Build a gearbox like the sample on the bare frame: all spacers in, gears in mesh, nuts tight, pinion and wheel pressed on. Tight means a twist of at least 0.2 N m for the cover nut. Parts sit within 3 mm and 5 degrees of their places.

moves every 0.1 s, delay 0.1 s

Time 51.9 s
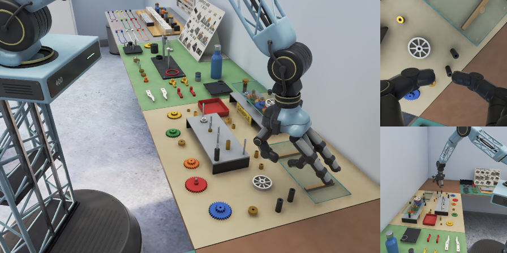C532 R566637414509599493582488444025t500474658i530624657m500523660r470624657e487487461

R518539489499491497500
R506526496
R501512500500499498500
hold
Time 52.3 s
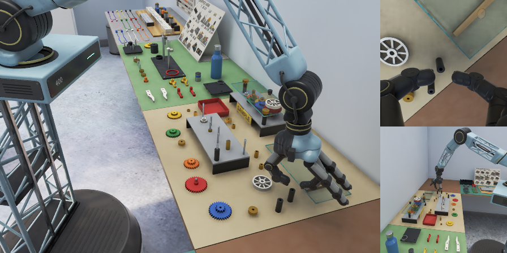C532 R570648411512599493586486451025t500474658i530624657m500523660r470624657e492496455

hold
R499507500
R499513499
R499517499
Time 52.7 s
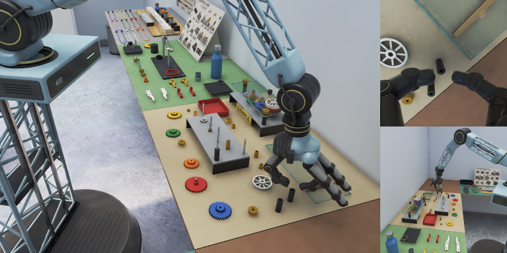C532 R570651411512599493586486451025t500474658i530624657m500523660r470624657e492498455

R500514500t500502500m500498500
R500510501t500506500m500495500
R500507500m500495500
Rm500495500
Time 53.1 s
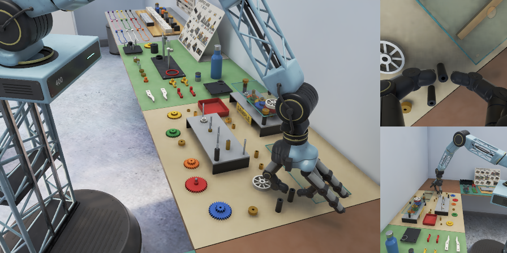C532 R570655411512599493586486451018t500478658i530624657m500519660r470624657e494501454

Rt500503500m500495500
R500500500t500503500m500495500
Rt500499499m500498499
Rt500501498i500497503m500496497r500497503
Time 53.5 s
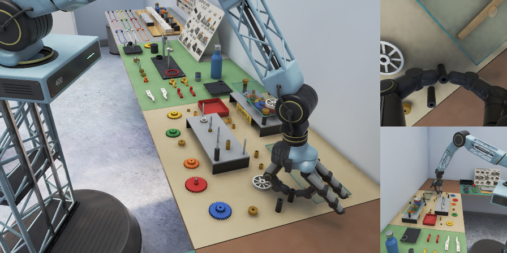C532 R570655411512599493586486451013t500480659i530624657m500516661r470624657e494501454

Rt500503497i500493506m500494496r500493506
Ri500493506
Rt500505498i500492506m500493498r500492506
Ri500492506r500492506
